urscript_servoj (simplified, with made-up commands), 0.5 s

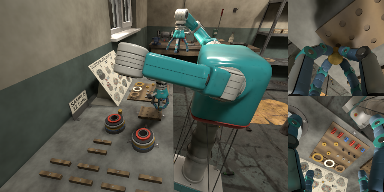R joints 91 87 -45 130 128 -106 -18, 280 -292 1152, 0 0 -100, 0 100 0, 126, tips 0 -72 123, 71 0 123, 0 71 123, -71 0 123. L joints 101 46 -98 134 -91 66 125, 289 119 911, 0 0 -100, 94 33 0, 19, tips 0 15 123, 16 0 123, 0 -18 123, -17 0 123. Torso joints 429. Camera 155 756 1366, 29 -81 -51, -94 -34 1
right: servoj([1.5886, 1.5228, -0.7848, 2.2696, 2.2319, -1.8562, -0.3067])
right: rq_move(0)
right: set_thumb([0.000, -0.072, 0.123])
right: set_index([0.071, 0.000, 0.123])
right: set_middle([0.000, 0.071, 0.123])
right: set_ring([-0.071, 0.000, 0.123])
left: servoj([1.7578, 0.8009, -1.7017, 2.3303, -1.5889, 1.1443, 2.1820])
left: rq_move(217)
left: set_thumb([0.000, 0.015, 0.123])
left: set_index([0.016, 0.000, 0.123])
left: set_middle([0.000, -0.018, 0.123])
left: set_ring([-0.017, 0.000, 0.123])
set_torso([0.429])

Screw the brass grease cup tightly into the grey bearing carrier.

right: servoj([1.5894, 1.5227, -0.7846, 2.2689, 2.2323, -1.8573, -0.3067])
left: servoj([1.7517, 1.2120, -1.7615, 2.4064, -1.5347, 1.1587, 2.6212])
left: rq_move(247)
left: set_thumb([0.000, 0.004, 0.118])
left: set_index([0.003, 0.000, 0.116])
left: set_middle([0.000, -0.003, 0.116])
left: set_ring([-0.004, 0.000, 0.116])
